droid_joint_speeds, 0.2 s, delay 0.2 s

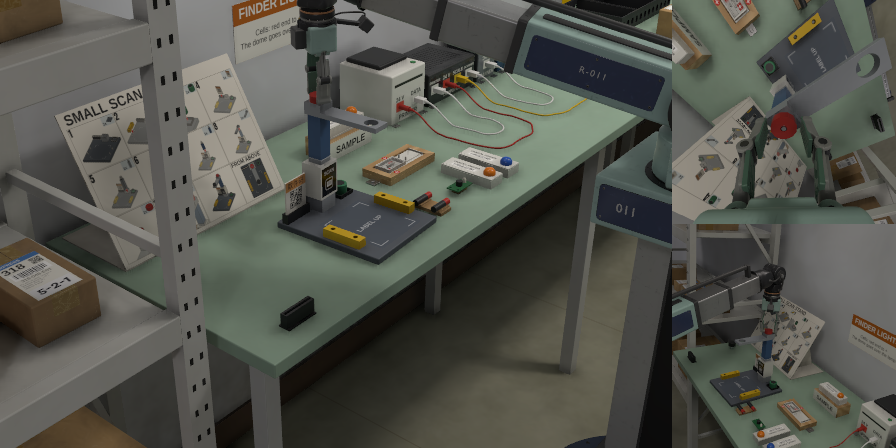R joints 74 102 118 118 0 -101 136, 235 -656 258, 0 0 -100, 50 86 -1, 43. Torso joints 654. Base. Camera 1519 478 926, -66 -57 -49, -64 76 -1

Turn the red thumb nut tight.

[0.00, 0.00, 0.000, 0.000, 0.00, 0.00, -0.30, 0.56, 0.000, 0.000, 0.000, 0.00]
